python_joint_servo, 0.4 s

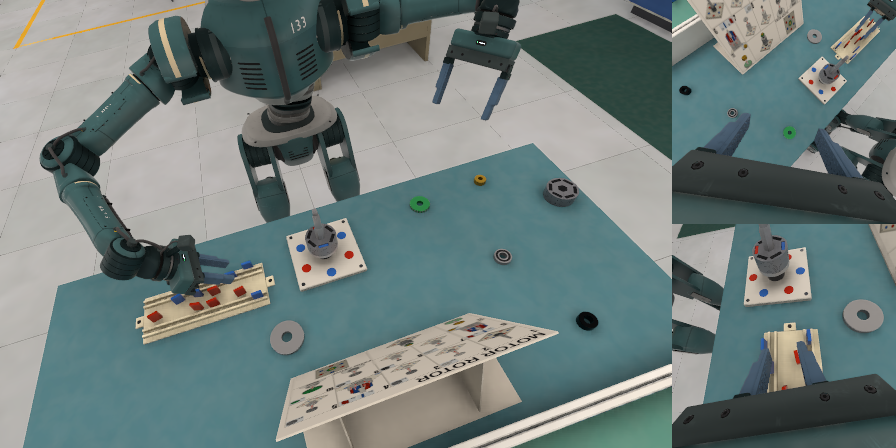R joints 60 61 -71 88 -63 74 -83, 453 -250 918, -10 64 -76, 99 16 0, 36. L joints 89 80 -61 113 -69 86 -19, 415 302 1158, 29 -42 -86, -83 -56 0, 90. Torso joints 424. Base. Camera 935 -53 1591, -61 9 -79, 28 95 -11
right.servo_j([1.055, 1.067, -1.241, 1.532, -1.105, 1.284, -1.445])
right.gripper.move(0.036)
left.servo_j([1.546, 1.391, -1.073, 1.967, -1.200, 1.499, -0.325])
left.gripper.move(0.090)
torso.move(0.424)
base.move(0.000, 0.000, 0.000)

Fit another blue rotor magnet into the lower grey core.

right.servo_j([1.024, 1.141, -1.220, 1.324, -1.046, 1.453, -1.741])
left.servo_j([1.546, 1.391, -1.074, 1.968, -1.200, 1.498, -0.326])
